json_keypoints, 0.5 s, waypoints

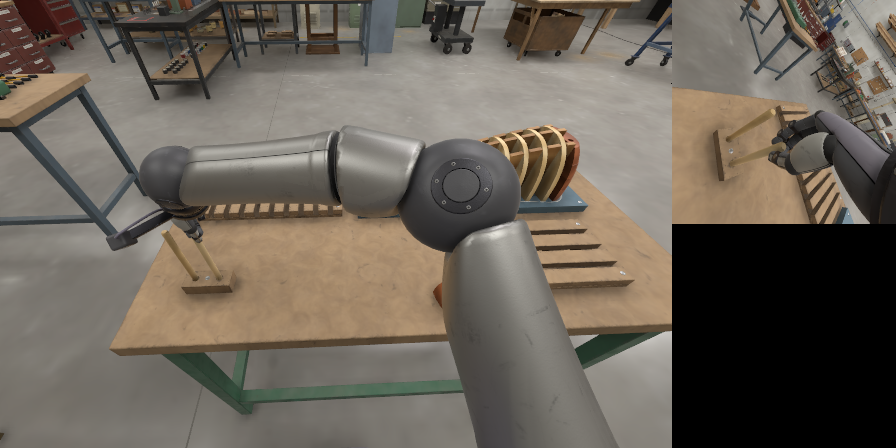R 463 237 169, 0 0 -100, 81 58 0, 3, tips 12 32 104, 20 50 105, 5 44 104, -8 34 51. Base. Camera 131 -3 534, 69 -2 -72, -3 -100 0
{"arm": {"points": [462.4, 237.5, 289.4, 453.2, 230.3, 169.4, 472.0, 243.9, 169.4], "thumb": [12.2, 31.5, 104.0], "index": [19.9, 50.0, 105.2], "middle": [4.7, 44.5, 104.2], "ring": [-8.0, 34.3, 51.3]}, "base": [0.0, 0.0, 0.000]}

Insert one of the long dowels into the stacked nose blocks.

{"arm": {"points": [462.8, 237.0, 324.3, 455.1, 230.6, 204.3, 471.5, 242.2, 204.3], "thumb": [14.2, 37.5, 102.0], "index": [19.0, 45.7, 104.0], "middle": [4.7, 43.2, 103.6], "ring": [-8.0, 34.2, 49.2]}, "base": [0.1, -0.3, 0.000]}
